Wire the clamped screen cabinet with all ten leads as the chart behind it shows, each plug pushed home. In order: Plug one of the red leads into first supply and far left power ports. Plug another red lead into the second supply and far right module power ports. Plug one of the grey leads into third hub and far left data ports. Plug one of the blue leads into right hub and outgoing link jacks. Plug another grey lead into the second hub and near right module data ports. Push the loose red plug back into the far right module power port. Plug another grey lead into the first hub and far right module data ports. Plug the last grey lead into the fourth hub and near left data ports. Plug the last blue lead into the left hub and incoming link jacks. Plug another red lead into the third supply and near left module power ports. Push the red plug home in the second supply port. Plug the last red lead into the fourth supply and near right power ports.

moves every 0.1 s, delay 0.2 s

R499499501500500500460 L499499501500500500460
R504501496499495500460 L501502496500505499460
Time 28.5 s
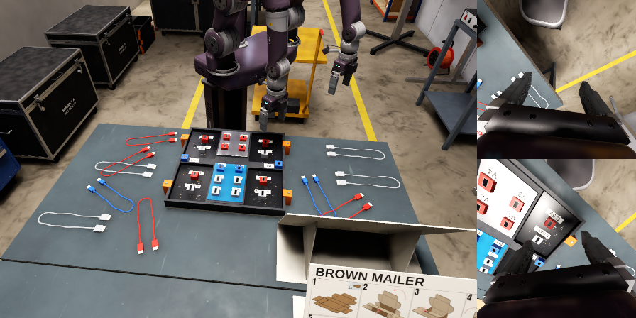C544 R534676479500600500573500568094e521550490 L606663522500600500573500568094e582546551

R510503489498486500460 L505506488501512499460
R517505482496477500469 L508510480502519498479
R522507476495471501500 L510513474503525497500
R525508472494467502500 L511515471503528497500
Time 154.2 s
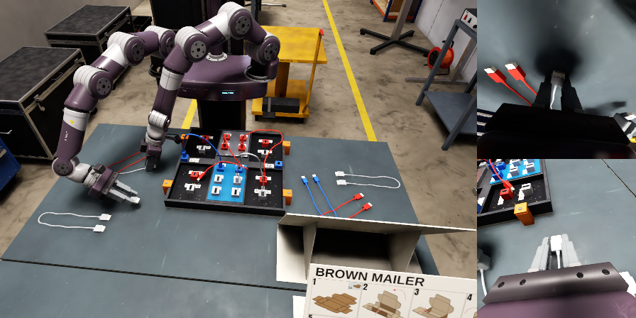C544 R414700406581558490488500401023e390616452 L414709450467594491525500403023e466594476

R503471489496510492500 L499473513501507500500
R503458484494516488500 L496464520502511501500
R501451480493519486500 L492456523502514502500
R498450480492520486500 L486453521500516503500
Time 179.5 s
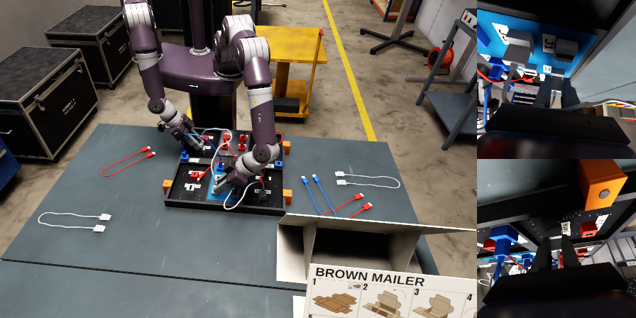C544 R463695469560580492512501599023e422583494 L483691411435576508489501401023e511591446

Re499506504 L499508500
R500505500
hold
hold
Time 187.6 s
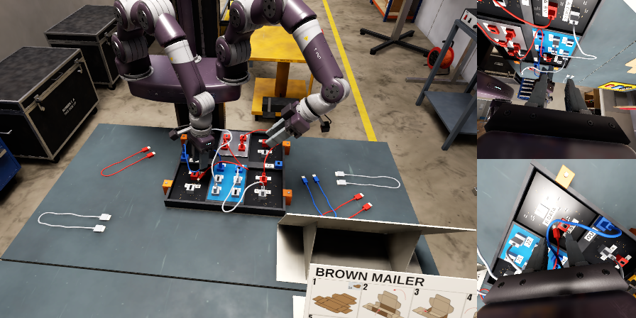C544 R468683430490599493440500580036e443572467 L524644418432573507490499401036e530561460

hold
R499505505
R499511510
R499510520
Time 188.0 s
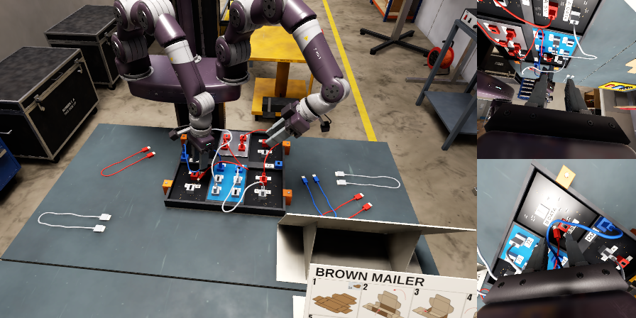C544 R468683430490599492440500580036e444572467 L524644418432573507490499401036e530561460

R499504528
R498497532
R498492532
R498485529
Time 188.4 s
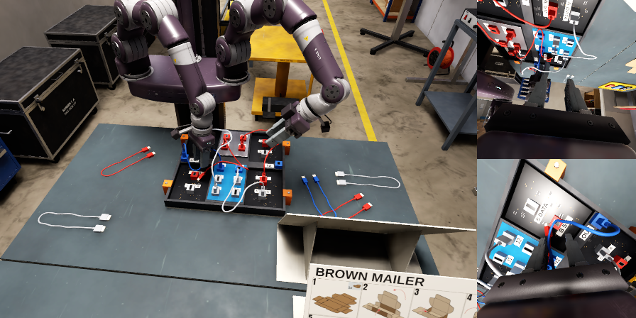C544 R468686439490599492440500580036e445571472 L524644418432573507490500401036e530561460

R499478522 L498499501
R500471509500500499500 L493499501499502499500
R502463498498500497500 L488498501498504499500
R501452491497501495500 L482497502497507499500
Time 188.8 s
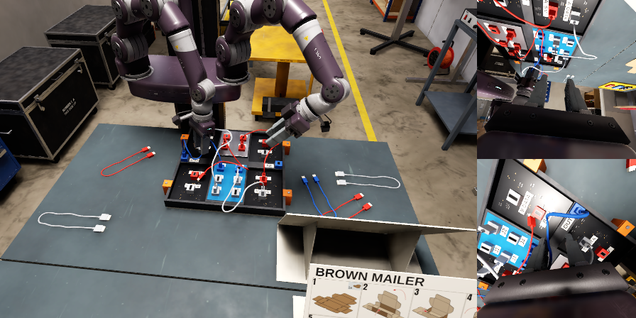C544 R468679449491599492440501580036e442562479 L524644418432573507489499401036e529561460

R499442489497501495500 L478496502497508499500
R494437488496501495500 L474496503496510500500
R486440488496501495500 L471497504496512500500
R473448489499503496500 L464499506495514500500
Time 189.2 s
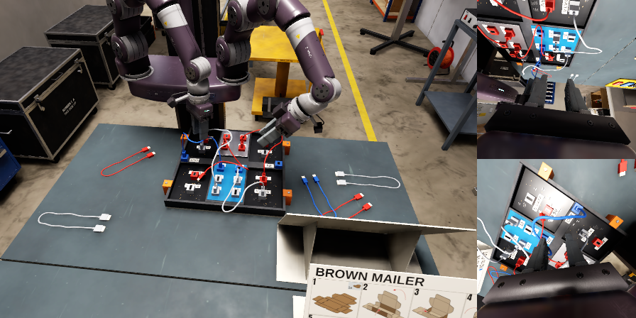C544 R468658445498599487441509580036e431549487 L516643418434575511479496402036e524558460

R458460491501504499500 L457500508493517499500
R445480495505505502500 L450500511491521499500
R437497500509506503500 L446500512490523500500
R435506502511507503500 L445501514489524501500
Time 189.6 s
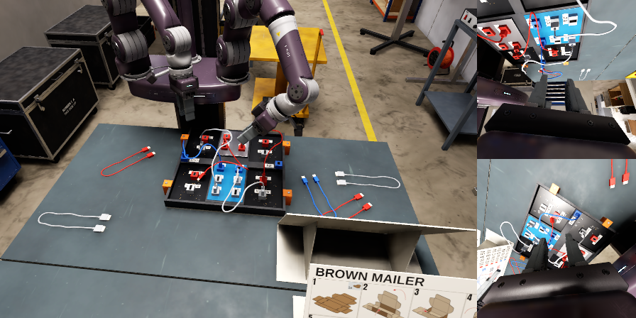C544 R455638440502599486445513583036e416541493 L500644421439577519457487411036e513555460

R437509502511508502500 L445502515488524501500
R447508504508507501500 L453501514489521501500
R457506505506506500500 L463500513491517501500
R476502504 L480499508495509501500
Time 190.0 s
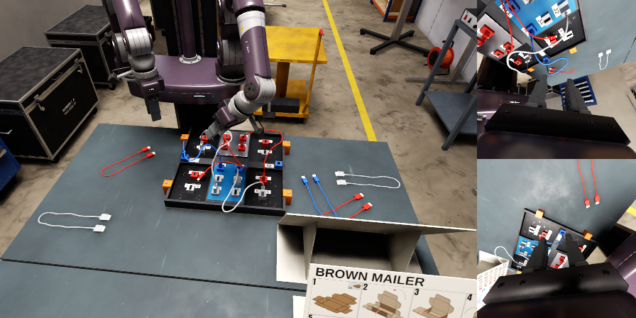C544 R428641440500600501454499589036e409541492 L477645426446580526429474434036e500551463

hold
R500500500 L501499501
hold
hold
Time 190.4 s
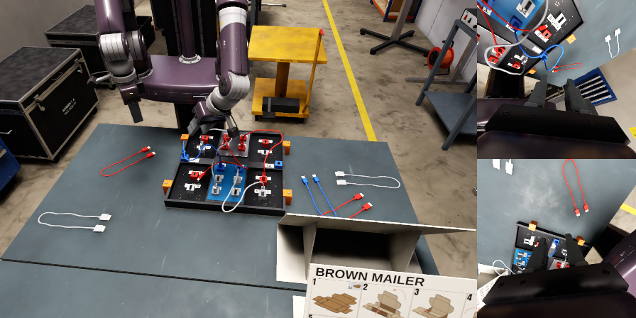C544 R420642442500600505457496590036e407541491 L469645429449581527422470445036e498551464

hold
B501503500
B505511500
B510522499
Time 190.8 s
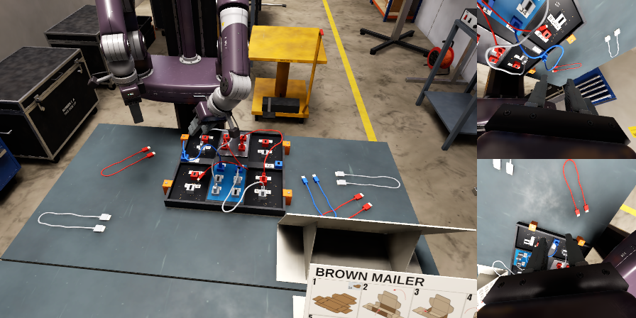C544 R420642441500600505457496590036e408541491 L469645429449581527423470444036e498550464

L504500499500500500500 B515533499
R505499498501500501500 B519542498
B523550498
R501500500 B525555498
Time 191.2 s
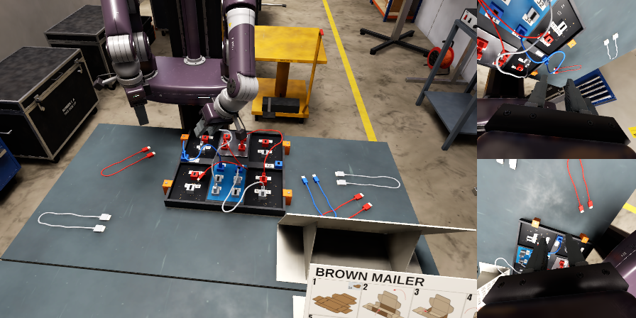C544 R430642436500600505458496590036e420541484 L479644423449582527422470445036e510550457

B526558498
B527559498
B526557498
B523552498
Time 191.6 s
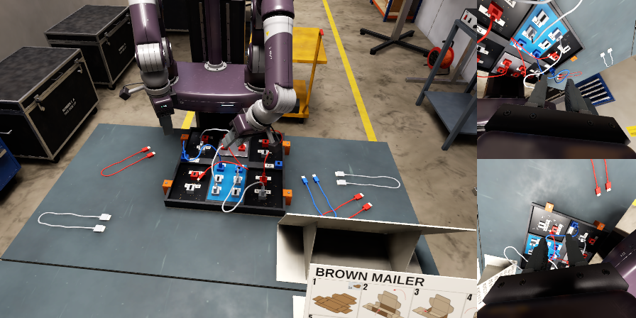C544 R452642423500600505458495591036e443541471 L502644410449582528422470445036e533550444

B520545498
B516536499
B511525499
B506514499
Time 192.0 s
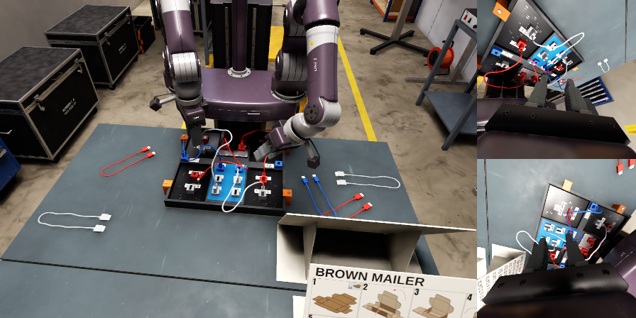C544 R473642412499600506459495591036e462541462 L523645399449581528422470445036e552550434

R497499502 L497499502
hold
hold
hold
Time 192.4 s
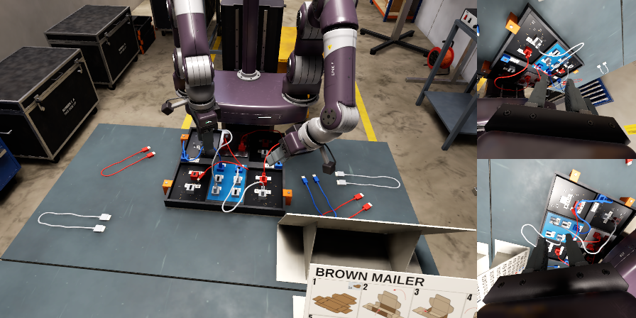C544 R477642410499600505459495591036e465541460 L527645396449581528422470446036e555550432

hold
hold
hold
hold
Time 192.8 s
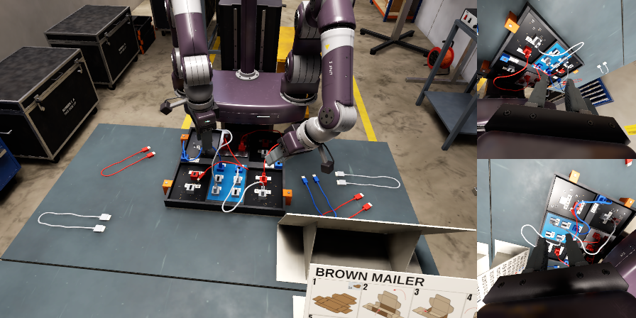C544 R477642410499600505459495591036e465541459 L526645396449581528422470446036e555550431

R485500502501502499516 L486497505496506499485
R470502502502505498500e490497496 L472495509492513498500
R455503504502508496500 L458495515489519498500
R446503506502509495500 L450496520487523498500
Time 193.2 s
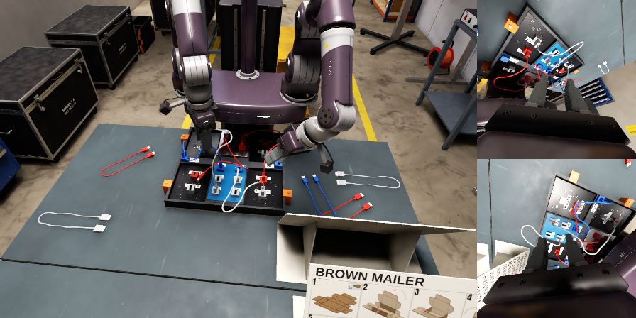C544 R473642410501600507461494592052e463540459 L523644397452583528418469452021e552549433

R443502508501510495500 L447496524486524499500
R444502509500510496500 L447496526485524501500
R446504512499510496500 L449497527484524502500
R450508516499510495500 L449496526483523503500
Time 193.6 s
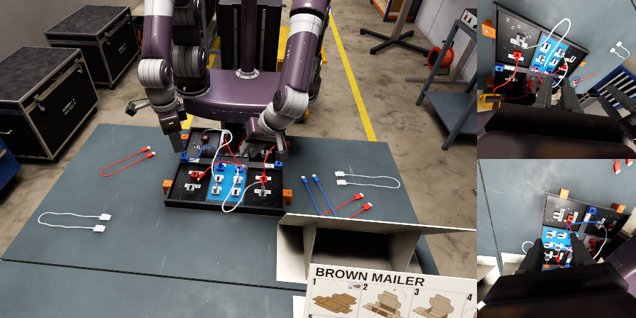C544 R451643412510599508473495596052e454540459 L502643405464589526407466488021e541545441

R458517523501510493500 L449497527483523504500e485499522
R468527529504509490500e468513489 L450499529484522505500e486503521
R480535533505509487500 L454509530485521505500e483505515
R489540535504509484500 L460521529486519503500e477507509
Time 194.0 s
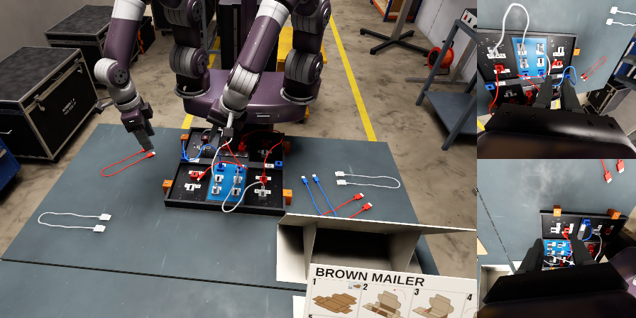C544 R431649420522597506487496599052e443544456 L480643416468594515411465529021e533545450

R496541536503509483500 L471537523486517501500
R500538535501510483500 L481547516486514500500
R504532529499510486500 L489544510488511500500
R505524522498508489500 L494537507490508500500
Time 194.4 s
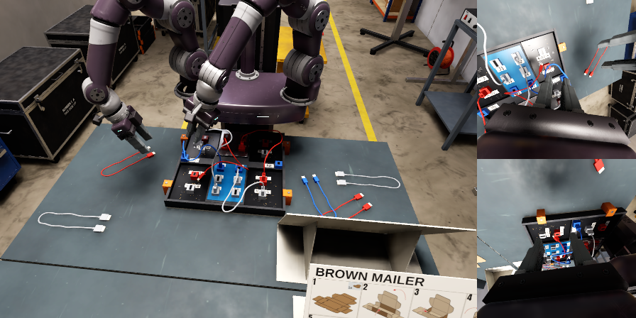C544 R427666434546588507499493600052e424556453 L465655427469595504424473559021e522551452

R505512513499505494500 L502537505494505500500
R503503504 L508540503
L512542503
L514539503
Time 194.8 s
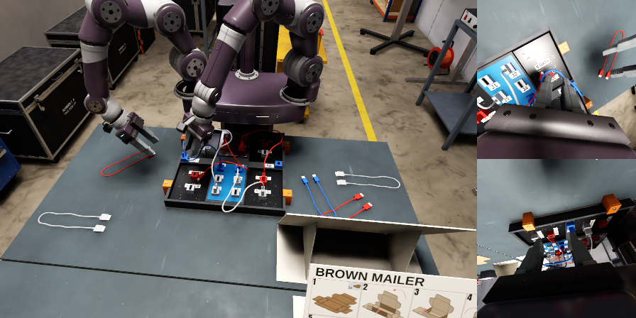C544 R428674442559581500508494599052e416562455 L463672430470595496430481569021e515561451

L513533504
L512527504499499500500
L509517502
L507509501
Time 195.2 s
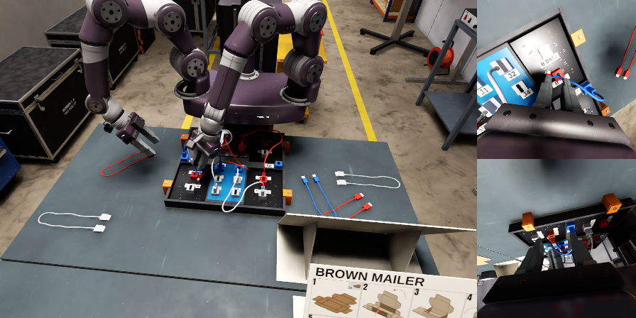C544 R428674442558581500508494599052e416562455 L468688431470595497430480569021e516573451

L504504501
hold
hold
hold
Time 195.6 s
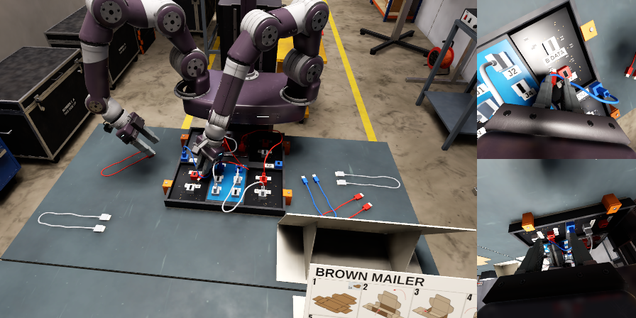C544 R428674442558581500508494599052e416562455 L470692432470595496430481569021e517576451

hold
hold
hold
R502499500 L503500500
L503500499
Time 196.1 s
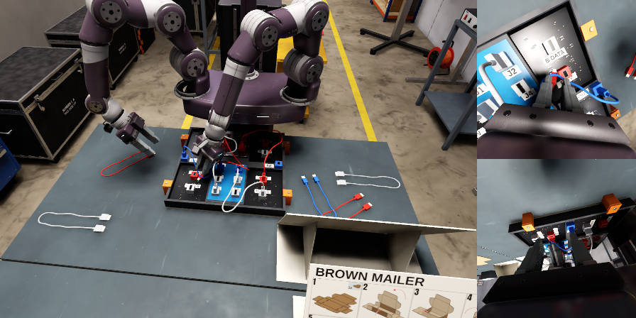C544 R428674442558581500508494599052e416562455 L470692432470595496430481569021e517576451

hold
hold
hold
hold
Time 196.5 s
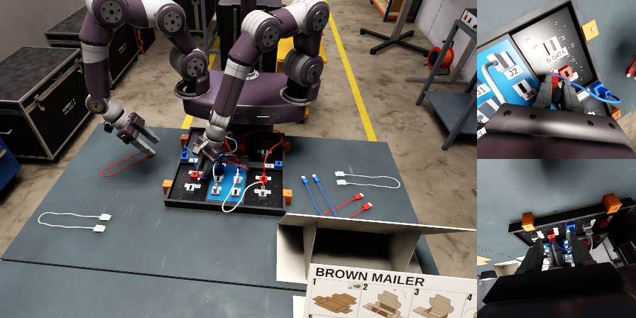C544 R429674442558581500508494599052e416562455 L470692431470595496430481569021e517576451

Re496498497 L503490502500502500500
L504479502500503500500
L502473500
L500473498
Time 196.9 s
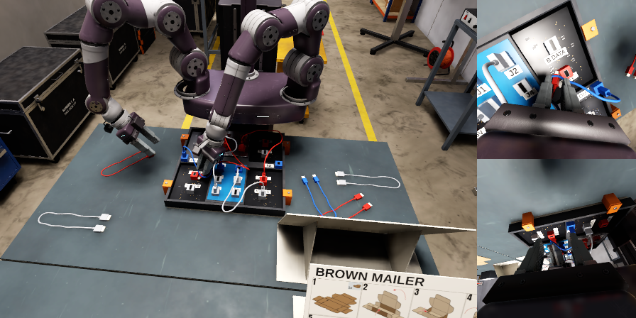C544 R429674442558581500508494599052e415562454 L471689431470595496431481570021e518572451

L493475491
L487483484
L482495479
L481507478
